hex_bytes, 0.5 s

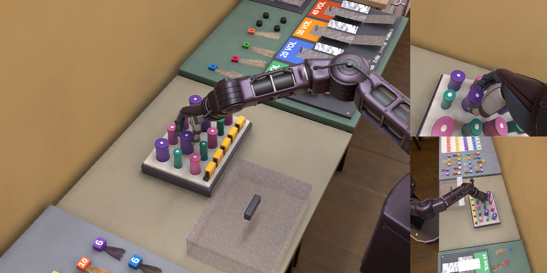R -50 951 966, -19 97 -14, -63 -1 78, 29, tips 13 18 104, 20 60 105, 5 60 105, -9 35 47, -18 35 43. Base. Camera 1049, 0 70 71, 100 1 0

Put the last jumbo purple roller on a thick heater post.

7EE804844800800800D1C7FF78881A80B8378087F683E814800800800800800800800800800
